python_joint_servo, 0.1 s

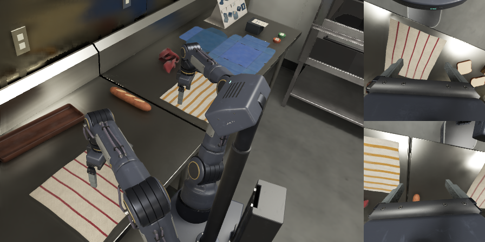R joints 42 -3 -3 85 -14 84 -46, 265 -529 236, 0 0 -100, 0 100 0, 110. L joints -45 20 -6 86 -13 87 42, 377 25 260, 0 0 -100, 0 100 0, 110. Torso joints 522. Base. Camera 5 654 1160, 15 -73 -67, -94 -31 12
right.servo_j([0.741, -0.052, -0.054, 1.479, -0.247, 1.464, -0.800])
right.gripper.move(0.110)
left.servo_j([-0.784, 0.352, -0.098, 1.498, -0.235, 1.523, 0.727])
left.gripper.move(0.110)
torso.move(0.522)
base.move(0.000, 0.000, 0.000)

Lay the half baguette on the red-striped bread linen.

right.servo_j([0.737, -0.034, -0.051, 1.470, -0.245, 1.452, -0.782])
right.gripper.move(0.081)
